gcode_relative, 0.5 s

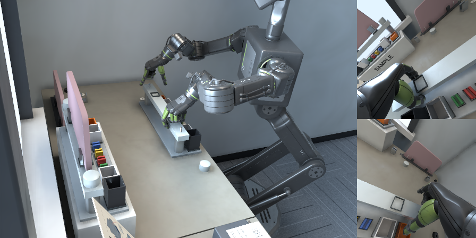R 492 -107 148, 0 0 -100, 98 17 0, 70, tips 15 -12 123, 16 101 125, 6 44 75, -10 40 66, -21 39 60. L 398 153 100, 0 0 -100, -94 -33 0, 44, tips 15 -16 125, 24 -75 126, 6 -75 126, -10 -43 56, -22 -42 51. Base. Camera 508 1351 879, -9 -84 -53, -99 4 10

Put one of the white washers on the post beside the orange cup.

T1 G91 G1 X0.1 Y0.3 Z0.0 A0.0 B0.0 C0.0 S69.6
T2 G91 G1 X0.3 Y-0.4 Z-0.4 A0.0 B0.0 C0.0 S58.9
T2 M100 (thumb) 0.2 7.3 0.2
T2 M100 (index) -0.2 -8.5 0.1
T2 M100 (middle) 0.2 -8.4 0.2
T2 M100 (ring) 0.2 1.7 6.0
T2 M100 (little) 0.0 1.2 5.4
